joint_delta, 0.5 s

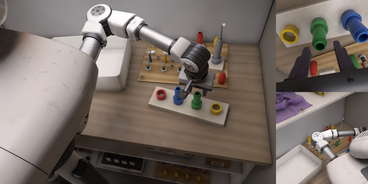R joints -17 97 90 124 97 90 72, 568 -287 115, 23 -1 -97, 1 100 -1, 43. Torso joints 627. Base. Camera 52 -391 800, 51 36 -78, 40 -90 -16

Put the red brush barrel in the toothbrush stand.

R415500478418490498632501 B500500500
